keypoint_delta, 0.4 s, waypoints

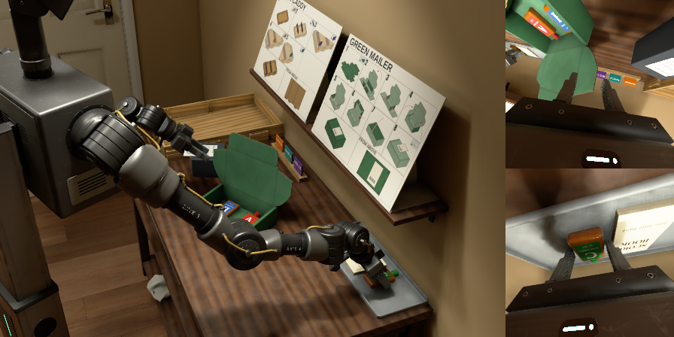R 351 1166 1223, 49 85 19, -37 0 93, 58. L -159 1022 1641, 77 64 3, -12 11 99, 45. Base. Camera 1969, 0 55 84, 100 0 0

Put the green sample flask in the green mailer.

R500500500486500537516500463 L500500500 B500500500
